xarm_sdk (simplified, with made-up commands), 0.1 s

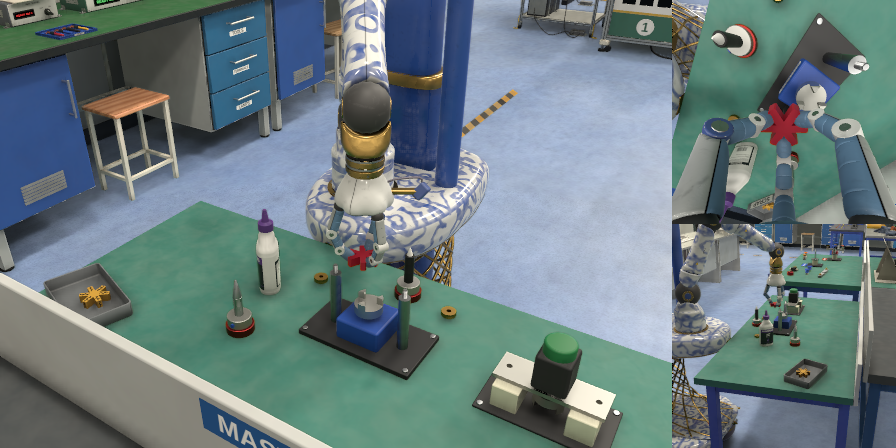R 416 214 142, 0 -1 -100, 100 6 0, 26, tips 0 -21 146, 18 11 146, -18 11 145. Base. Camera 1182 668 715, -72 -48 -50, -55 84 -1
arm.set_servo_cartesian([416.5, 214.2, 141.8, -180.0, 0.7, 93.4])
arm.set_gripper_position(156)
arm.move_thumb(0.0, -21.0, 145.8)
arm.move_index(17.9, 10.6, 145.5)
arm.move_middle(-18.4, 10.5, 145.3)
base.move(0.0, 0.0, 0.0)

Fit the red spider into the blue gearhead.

arm.set_servo_cartesian([441.2, 240.2, 137.1, -179.9, 0.1, 90.9])
arm.set_gripper_position(67)
arm.move_thumb(0.0, -7.0, 139.5)
arm.move_index(-0.3, -0.4, 135.6)
arm.move_middle(-0.4, 0.5, 136.1)
base.move(0.0, 0.1, 0.0)
